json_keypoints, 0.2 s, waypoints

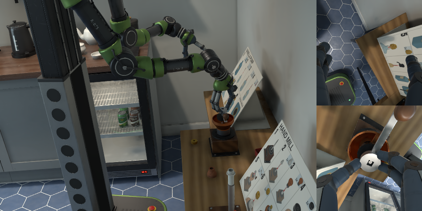R 565 24 193, -3 -6 -100, -72 -69 7, 25, tips 0 -21 144, 12 21 146, -12 21 147. L 393 571 228, 38 18 -91, 88 -37 30, 126, tips 0 75 145, 12 -74 147, -12 -74 147. Base. Camera 669 -1432 974, -23 86 -45, 97 20 -10
{"right": {"points": [568.3, 32.2, 313.0, 580.8, 40.0, 191.8, 548.4, 8.8, 194.8], "thumb": [0.0, -21.5, 144.0], "index": [11.5, 20.6, 146.3], "middle": [-11.5, 20.8, 146.5]}, "left": {"points": [347.3, 548.5, 336.4, 457.6, 543.6, 249.6, 329.0, 597.5, 206.1], "thumb": [0.0, 75.2, 145.4], "index": [11.5, -74.1, 146.5], "middle": [-11.5, -74.1, 146.5]}, "base": [0.0, 0.0, 0.000]}

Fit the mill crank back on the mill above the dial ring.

{"right": {"points": [568.5, 32.3, 296.2, 575.9, 35.0, 175.5, 554.2, 14.2, 177.5], "thumb": [0.0, 7.5, 130.2], "index": [11.5, -3.3, 136.3], "middle": [-11.5, -3.2, 136.6]}, "left": {"points": [347.4, 548.4, 336.3, 457.8, 543.6, 249.5, 329.1, 597.5, 205.9]}, "base": [0.1, 0.0, 0.000]}
